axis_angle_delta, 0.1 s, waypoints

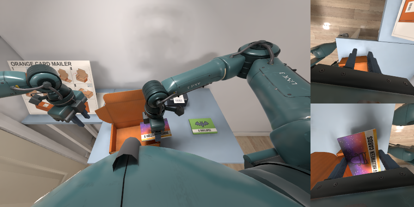R 319 -60 106, 1 -2 -100, -100 2 -1, 87. L 398 235 142, -1 0 -100, 94 -34 -1, 30. Base. Head -11 49. Camera 106 -16 518, 65 -13 -75, -20 -98 0

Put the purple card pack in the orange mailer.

right position: 1.5 7.4 -1.2; rotation: -0.08 0.13 -0.99 3.9; gripper: 8.3
left position: 0.0 0.0 0.0; rotation: 0.46 -0.18 0.87 0.1
base: 0.0 0.0 0.0
head: -0.1 -0.1
